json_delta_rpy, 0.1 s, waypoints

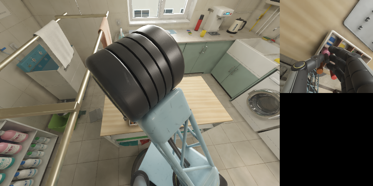R 252 477 81, 10 -4 -99, 93 -35 11, 13, tips 0 -18 176, 30 14 178, 0 17 178, -30 12 178. Base. Head 31 53. Camera 3 242 874, 51 31 -80, 51 -86 0

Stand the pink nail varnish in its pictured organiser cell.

{"arm": {"position": {"x": 0.2, "y": -0.2, "z": -0.9}, "grip": 0.11, "thumb": {"thumb_x": 0.0, "thumb_y": -2.1, "thumb_z": 0.2}, "index": {"index_x": 0.0, "index_y": 1.5, "index_z": 0.0}, "middle": {"middle_x": 0.0, "middle_y": 1.9, "middle_z": 0.2}, "ring": {"ring_x": 0.0, "ring_y": 1.5, "ring_z": 0.0}}, "base": {"forward": 0.1, "left": 0.0, "turn_left": 0.0}, "head": {"pan": -0.1, "tilt": 0.0}}
